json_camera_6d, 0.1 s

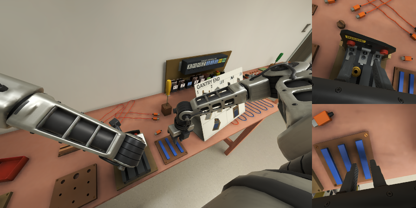R 113 187 539, 0 77 64, 91 -26 31, 27. L -117 168 437, -27 29 92, 89 -28 35, 39. Base. Camera 535, 0 -77 -64
{"right": {"position": [0.113, 0.187, 0.539], "rotation": [-0.409, -0.586, 0.700, 0.912, -0.263, 0.313], "gripper": 0.027}, "left": {"position": [-0.117, 0.168, 0.437], "rotation": [-0.362, -0.914, 0.186, 0.893, -0.283, 0.350], "gripper": 0.039}, "base": [0.000, 0.000, 0.000]}

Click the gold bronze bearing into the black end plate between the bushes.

{"right": {"position": [0.113, 0.187, 0.539], "rotation": [-0.409, -0.586, 0.699, 0.912, -0.263, 0.313], "gripper": 0.027}, "left": {"position": [-0.113, 0.192, 0.431], "rotation": [-0.393, -0.919, 0.019, 0.831, -0.347, 0.436], "gripper": 0.039}, "base": [0.000, 0.000, 0.000]}
